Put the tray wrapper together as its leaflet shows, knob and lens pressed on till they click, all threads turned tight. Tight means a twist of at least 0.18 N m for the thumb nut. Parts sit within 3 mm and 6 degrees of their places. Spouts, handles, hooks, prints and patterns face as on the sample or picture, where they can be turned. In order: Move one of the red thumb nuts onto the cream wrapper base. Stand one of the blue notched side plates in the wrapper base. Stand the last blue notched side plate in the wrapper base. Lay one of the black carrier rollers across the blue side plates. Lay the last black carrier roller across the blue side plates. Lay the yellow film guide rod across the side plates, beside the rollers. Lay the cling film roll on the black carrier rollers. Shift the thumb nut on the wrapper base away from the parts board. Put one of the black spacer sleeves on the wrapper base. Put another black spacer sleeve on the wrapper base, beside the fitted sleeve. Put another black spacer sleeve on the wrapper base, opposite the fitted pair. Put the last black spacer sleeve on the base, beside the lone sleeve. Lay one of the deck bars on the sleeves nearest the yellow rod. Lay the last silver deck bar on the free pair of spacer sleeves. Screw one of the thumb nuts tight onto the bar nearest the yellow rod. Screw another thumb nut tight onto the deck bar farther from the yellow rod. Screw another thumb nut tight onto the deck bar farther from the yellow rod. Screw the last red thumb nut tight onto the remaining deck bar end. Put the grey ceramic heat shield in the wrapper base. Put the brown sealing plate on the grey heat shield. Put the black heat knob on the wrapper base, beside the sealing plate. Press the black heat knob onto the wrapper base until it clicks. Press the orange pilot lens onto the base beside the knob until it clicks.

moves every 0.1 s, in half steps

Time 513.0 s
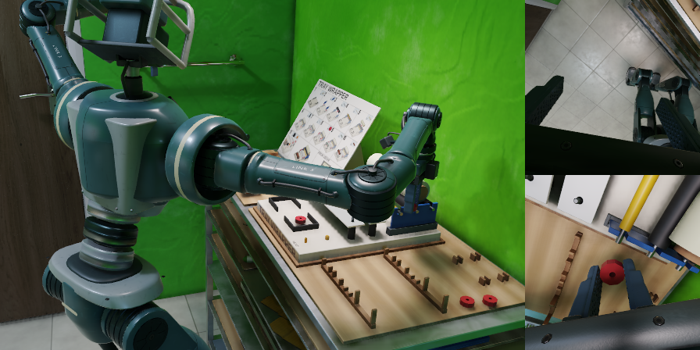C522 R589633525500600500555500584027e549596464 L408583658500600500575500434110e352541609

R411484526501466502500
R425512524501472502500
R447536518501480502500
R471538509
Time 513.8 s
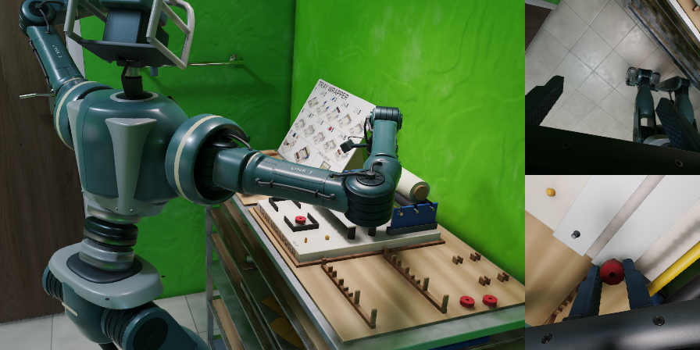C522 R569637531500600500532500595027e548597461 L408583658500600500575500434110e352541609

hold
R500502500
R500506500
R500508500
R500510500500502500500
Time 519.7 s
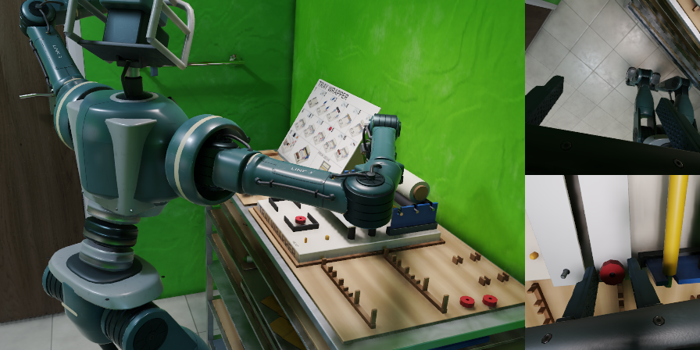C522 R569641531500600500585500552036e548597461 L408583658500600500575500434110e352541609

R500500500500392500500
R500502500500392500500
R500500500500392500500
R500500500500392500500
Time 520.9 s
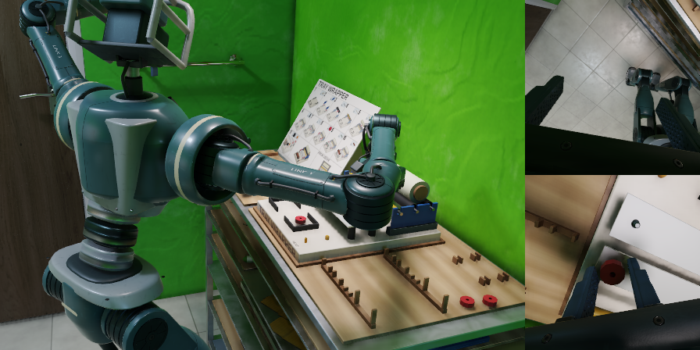C522 R569641531500600500417500556036e548598461 L408583658500600500575500434110e352541609

R500500500500500500480
hold
hold
hold
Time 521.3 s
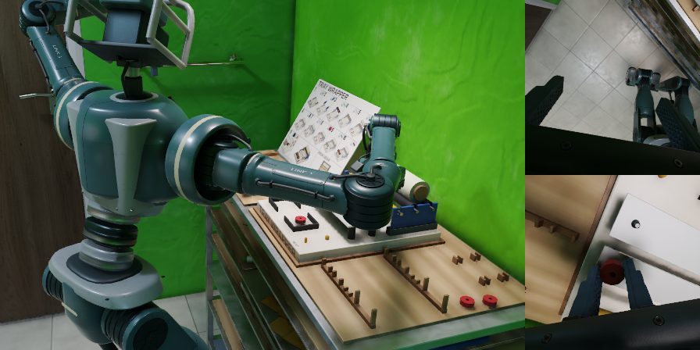C522 R569641531500600500417500556027e548598461 L408583658500600500575500434110e352541609

R500500500500508500500
R500500500500546500500
R500500500500586500500e501494497
R500500500500604500500
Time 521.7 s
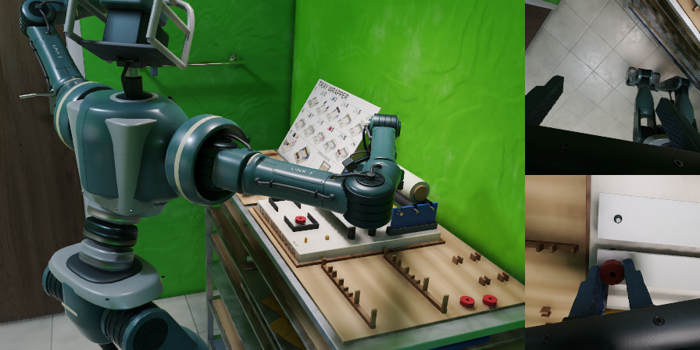C522 R569641531500600500448501585026e548598461 L408583658500600500575500434110e352541609

R500500500500606500500
R500500500500606500500
R500500500500608500500
R500500500500608500500
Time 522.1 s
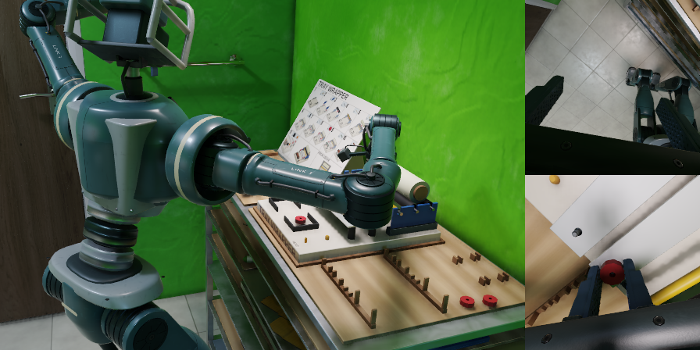C522 R569641531500600499525500597026e548598461 L408583658500600500575500434110e352541609

R500500500500608500500
R500500500500608500500
R500500500500610500500
R500500500500608500500
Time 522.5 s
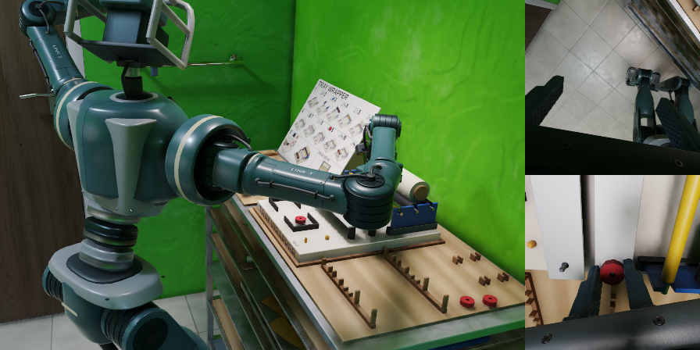C522 R569641531500600500588500548026e548598461 L408583658500600500575500434110e352541609

R500500500500608500500e501494497
R500500500500608500500
R500500500500606500500
R500500500499608498500
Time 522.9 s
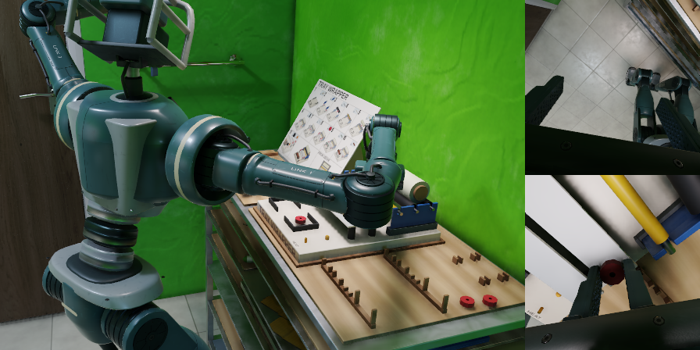C522 R569641531500600500598500480026e548597460 L408583658500600500575500434110e352541609

R500498500499608498500
R500498500500608500500
R500498500500608500500
R500498500500608500500
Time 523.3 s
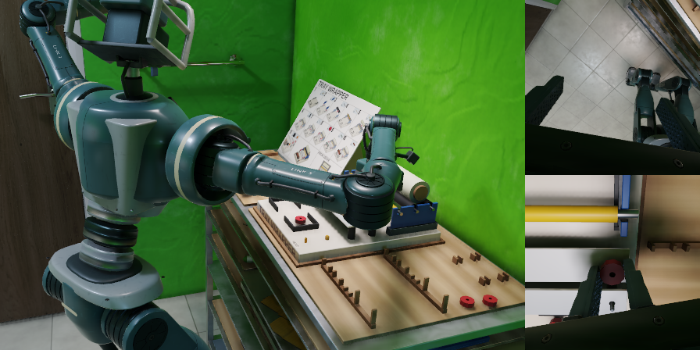C522 R569641531500600500544500410026e547598460 L408583658500600500575500434110e352541609

R500498500498608501500
R500498500498608501500
R500498500500608500500e503492501
R500498500499608498500
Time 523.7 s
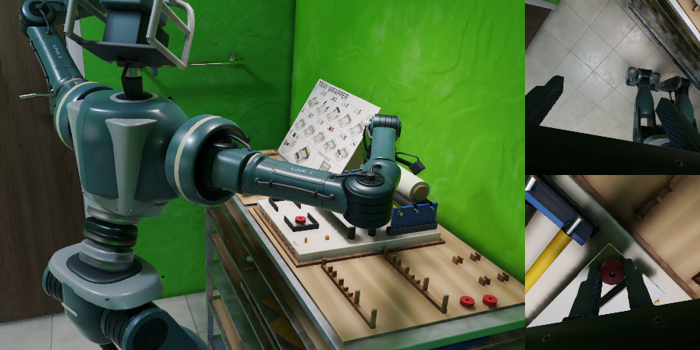C522 R569641531500600500465500406026e547597460 L408583658500600500575500434110e352541609

R500498500498608501500
R500498500498608501500
R500498500500608500500
R500498500500608500500
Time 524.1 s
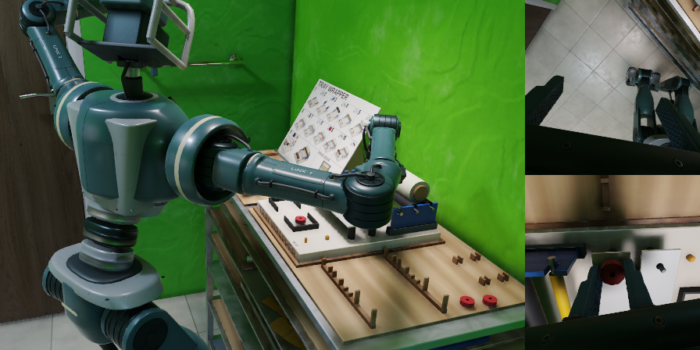C522 R569641531500600500413500451026e547597460 L408583658500600500575500434110e352541609

R500498500500600500510
R500498500500562500509
hold
hold
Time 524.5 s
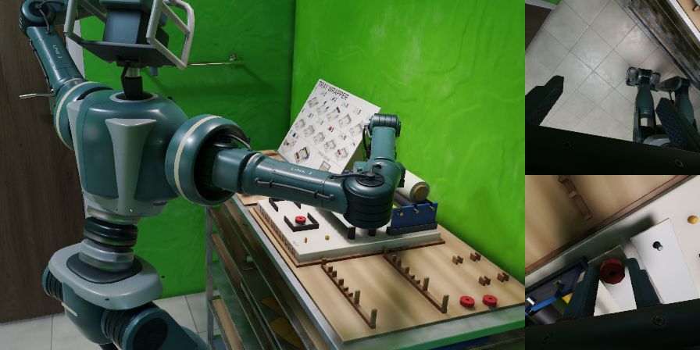C522 R569641531500600500400500497035e547598460 L408583658500600500575500434110e352541609

R500502500498500501500
hold
R500500500
hold
hold
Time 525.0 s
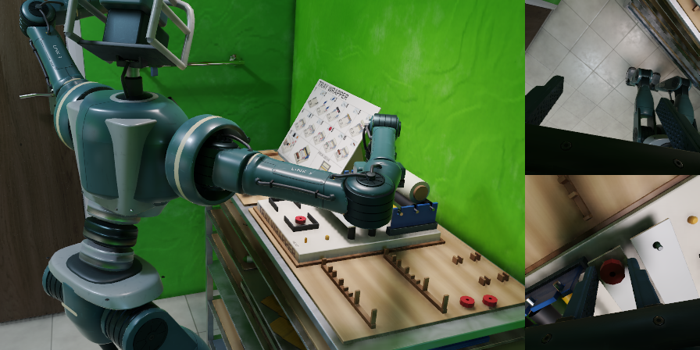C522 R569641531500600499400500497035e548598461 L408583658500600500575500434110e352541609

R500500500500456500500
R500500500500410500500
R500500500501392502500
R500500500501392502500
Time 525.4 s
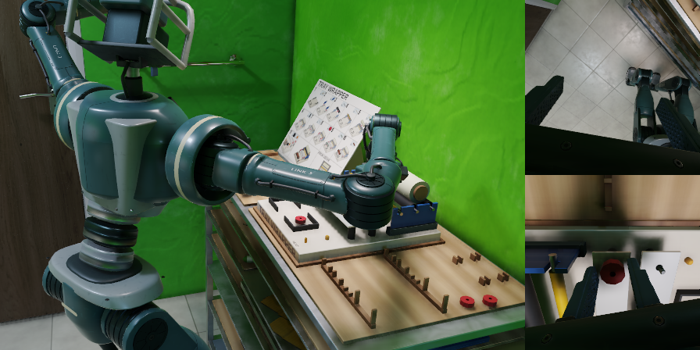C522 R569641531500600500421499439035e548598461 L408583658500600500575500434110e352541609

R500500500500394500500
R500500500502394499500e501492497
R500500500500392500500
R500500500500392500500
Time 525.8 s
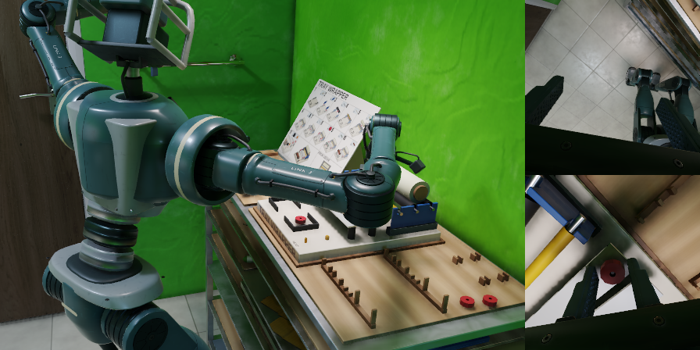C522 R569641531500600500489500401035e548597461 L408583658500600500575500434110e352541609

R500500500500392500500
R500500500500392500500
R500500500500392500500
R500500500500392500500
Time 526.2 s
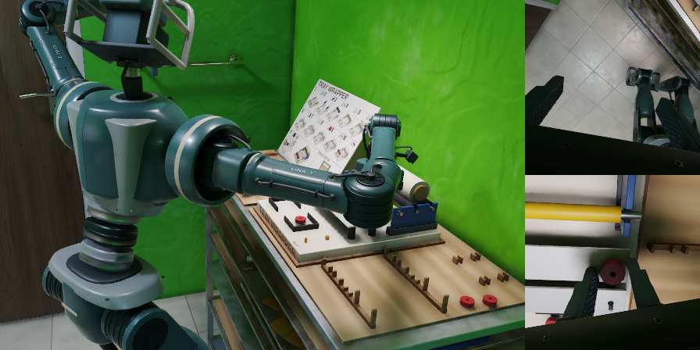C522 R569641531500600499556500417035e548598461 L408583658500600500575500434110e352541609

R500500500500392500500
R500500500500392500500
R500500500500392500500
R500500500501392502500
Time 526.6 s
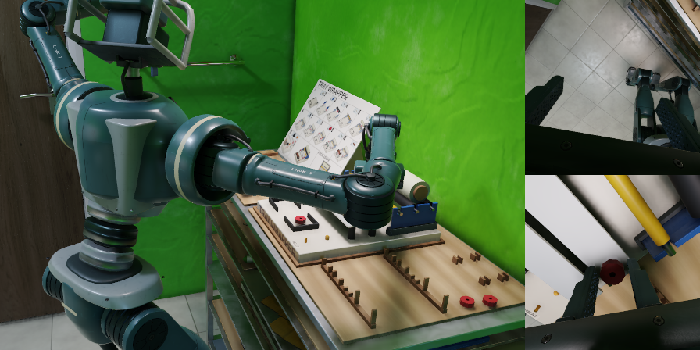C522 R569641531500600499600500494035e548598461 L408583658500600500575500434110e352541609

R500500500501392502500
R500500500500392500500e500494496
R500500500500392500500
R500498500500394500500
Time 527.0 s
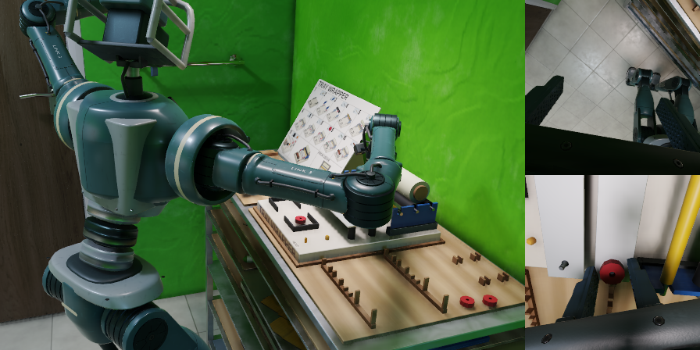C522 R569641531500600500573500568035e548597461 L408583658500600500575500434110e352541609

R500500500500392500500
R500500500500392500500
R500500500500392500500
R500500500500394500500
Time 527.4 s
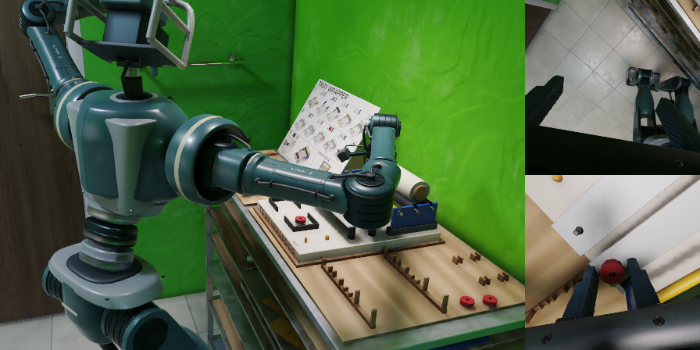C522 R569641531500600500502500600035e548598461 L408583658500600500575500434110e352541609

R500502500500392500500
R500500500500392500500
R500500500500392500500
R500500500500400500500
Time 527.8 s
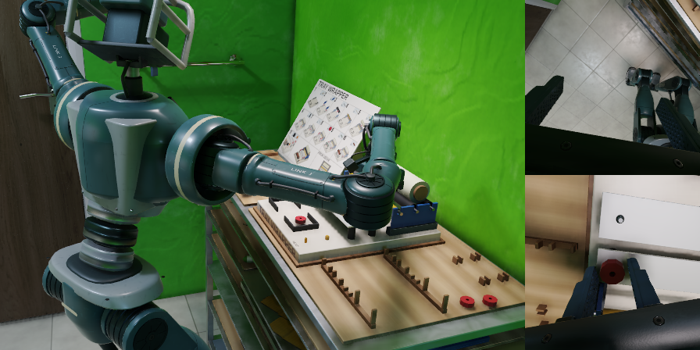C522 R569641531500600500429500571035e548598461 L408583658500600500575500434110e352541609

R500500500500438500500
R500500500500478500500
hold
R500500500500500500480
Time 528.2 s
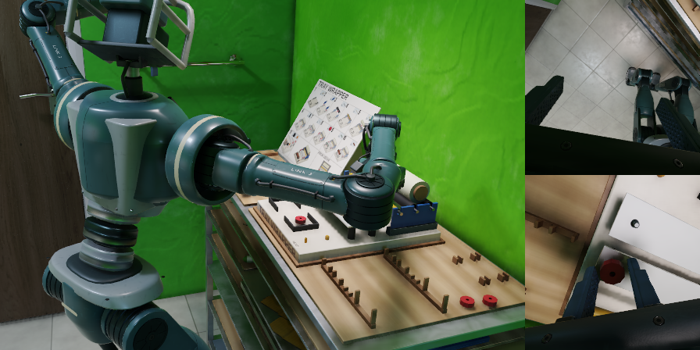C522 R569641531500600500418500557035e548598461 L408583658500600500575500434110e352541609

hold
hold
hold
R500500500500508500500e501492497
